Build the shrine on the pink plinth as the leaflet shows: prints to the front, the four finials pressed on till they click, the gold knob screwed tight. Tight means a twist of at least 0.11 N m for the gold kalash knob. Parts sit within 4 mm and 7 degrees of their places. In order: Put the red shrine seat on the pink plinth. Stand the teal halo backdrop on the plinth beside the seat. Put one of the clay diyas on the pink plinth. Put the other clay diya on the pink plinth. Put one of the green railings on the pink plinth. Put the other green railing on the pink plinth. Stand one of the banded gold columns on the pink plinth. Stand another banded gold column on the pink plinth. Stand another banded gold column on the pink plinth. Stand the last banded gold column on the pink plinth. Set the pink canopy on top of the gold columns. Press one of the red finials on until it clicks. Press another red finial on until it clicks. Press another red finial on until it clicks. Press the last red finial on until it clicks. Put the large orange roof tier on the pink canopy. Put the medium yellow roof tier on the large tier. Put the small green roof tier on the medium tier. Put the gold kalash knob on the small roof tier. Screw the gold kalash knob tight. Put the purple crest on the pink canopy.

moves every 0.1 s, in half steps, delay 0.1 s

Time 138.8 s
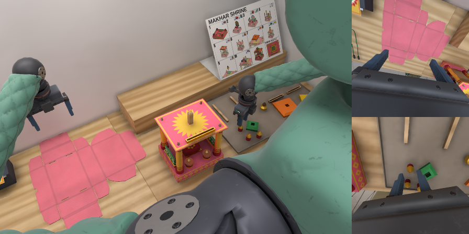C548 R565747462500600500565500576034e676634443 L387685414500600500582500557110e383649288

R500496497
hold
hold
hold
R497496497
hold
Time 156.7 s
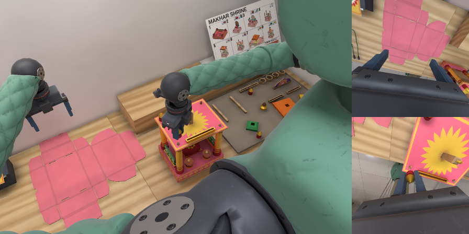C548 R494693402500600500551500586021e606651459 L386686414500600500582500557110e383649288

hold
hold
hold
hold
hold
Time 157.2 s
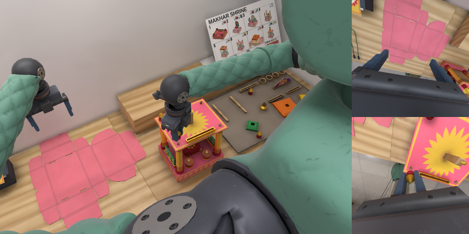C548 R494694402500600500551500586021e605651459 L386686414500600500582500557110e383649288

hold
R507498501
hold
hold
hold
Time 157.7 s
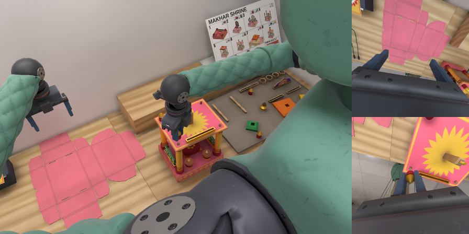C548 R494694402500600500551500586021e606651459 L386686414500600500582500557110e383649288

hold
R501508499
R503520497
R504528498
R506532500
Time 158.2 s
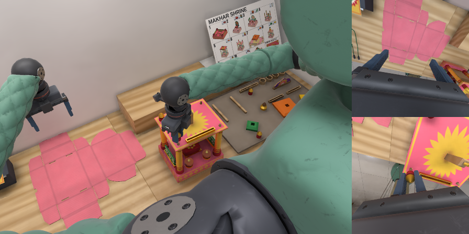C548 R494698402500600500551500586021e607652458 L386686414500600500582500557110e383649288

R504528498
R504524498
R503520500
R503518500
R501510499
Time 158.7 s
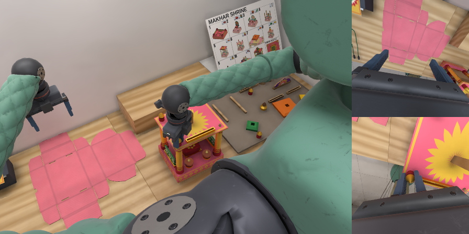C548 R494704402500600500551500586021e608655456 L386685414500600500582500557110e384649288

R503508500
R503500500
R503492500
R503490500
hold
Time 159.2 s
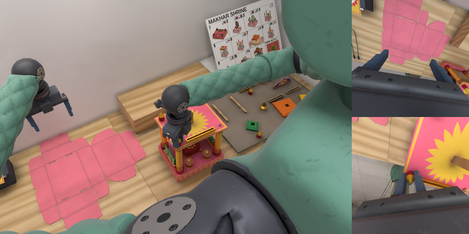C548 R494704402500600500551500586021e608655457 L386686414500600500582500557110e384649288

hold
hold
hold
hold
hold
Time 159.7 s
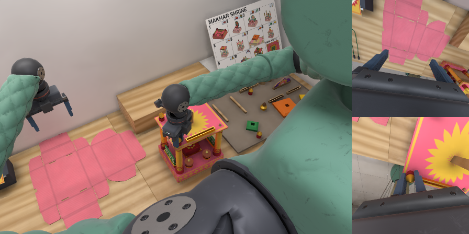C548 R494703402500600500551500586021e608655457 L386686414500600500582500557110e383649288

R503502500
R504506498
R504504498
R503500500500500500515
R503500500500500500514
hold
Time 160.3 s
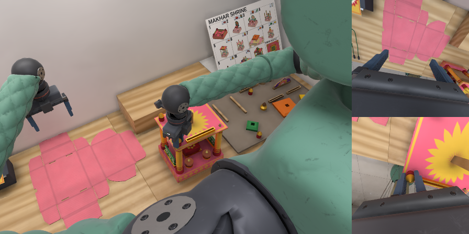C548 R494704402500600500551500586029e608655456 L386686414500600500582500557110e384649288

hold
R503496497
R503486497
R503474500
R503456500e489478512
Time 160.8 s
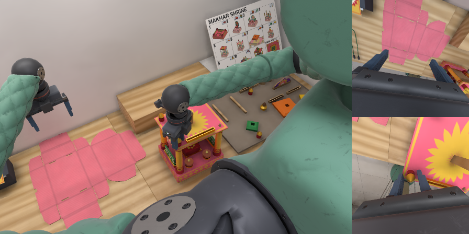C548 R494702402500600500551500586035e607654457 L386686414500600500582500557110e384649288

R507442501
R526434513500502500500
R549442526500504500504
R571468538500508500500
R589492545500512500500
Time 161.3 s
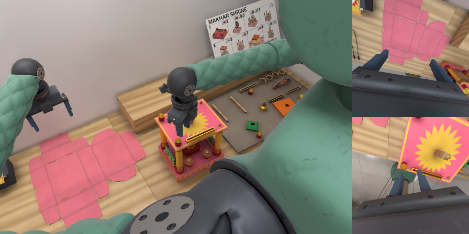C548 R503689407500600500554500584039e617646460 L386686414500600500582500557110e384649288

R593510549500510500500
R593516549500508500500e611468490
R589518548499508499500e607466486
R589516548499510499500e607464481
R590518549500510500500e605462474
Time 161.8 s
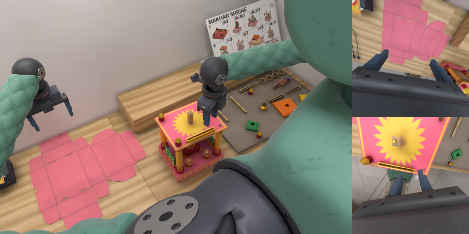C548 R528693421500600499561501579039e649637456 L386685414500600500582500557110e383649288

R589520548500510500500e599460471
R589520548500510500500
R592522548501510499500
R587528547501510499500
R587534547500510500500
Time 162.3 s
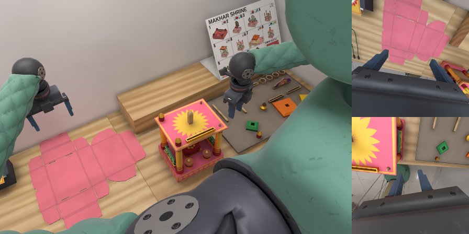C548 R552700434500600500568500573039e676625446 L387685414500600500582500557110e384649288

R583540545500510500500
R579546541500508500500
R574554540500508500500
R570564536500508500500
R561574531503508500500
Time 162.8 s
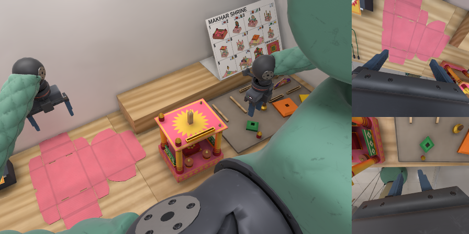C548 R573714446500600499574501567039e692617437 L387685414500600500582500557110e384649288

R549580526503506500500
R541586521500504500500e493516502
R530592514500504500500
R519586509
R514578502
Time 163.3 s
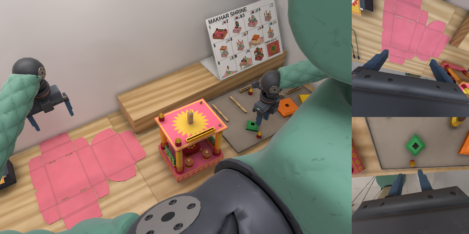C548 R584739452500600499577501564039e693621435 L387685414500600500582500557110e384649288

R506552500
R501532499
R500512497
hold
hold
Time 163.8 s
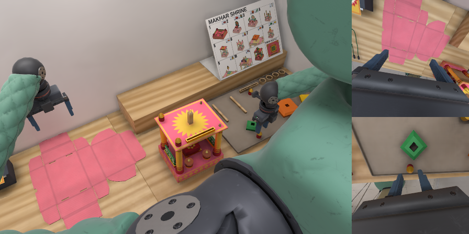C548 R584748452500600500577500564039e691625435 L387685414500600500582500557110e384649288

hold
hold
hold
R497496497
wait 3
R500504497
R500514497
